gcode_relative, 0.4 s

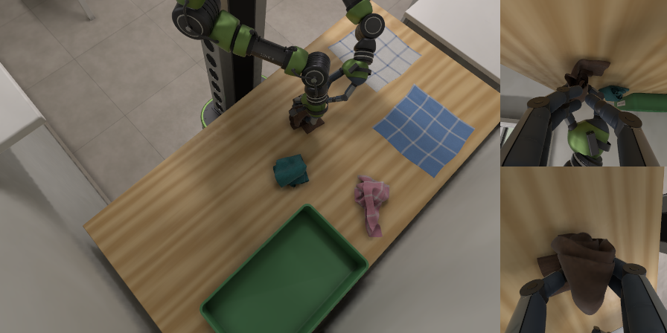R 330 -83 820, -29 6 -96, -94 20 29, 10, tips 0 -12 142, 12 15 145, -12 16 146. L 358 1 867, -13 -78 -61, 99 -17 0, 4, tips 0 11 146, 12 -10 146, -12 -10 147. Base. Camera 587 -572 1750, -24 23 -94, 68 73 1

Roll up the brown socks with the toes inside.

T1 G91 G1 X-0.1 Y0.6 Z3.6 A1.9 B9.6 C0.1 S0.0
T2 G91 G1 X0.0 Y0.0 Z0.0 A0.0 B0.0 C0.0 S4.2
